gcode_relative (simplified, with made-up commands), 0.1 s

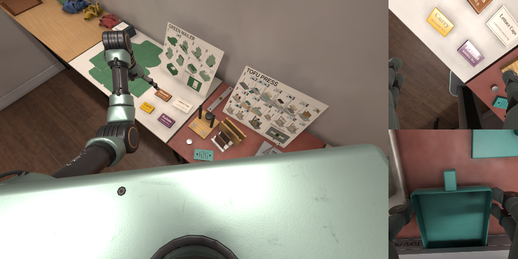R 88 -379 32, -2 2 -100, 71 70 0, 96, tips 0 -59 145, 12 55 147, -12 55 147. L 590 194 266, 0 0 -100, 0 -100 0, 126, tips 0 75 145, 12 -74 147, -12 -74 147. Base. Camera 110 -8 832, 39 -4 -92, -11 -99 0

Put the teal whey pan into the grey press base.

T1 G91 G1 X4.9 Y-5.9 Z-1.6 A-0.2 B-0.4 C0.0 S81.2
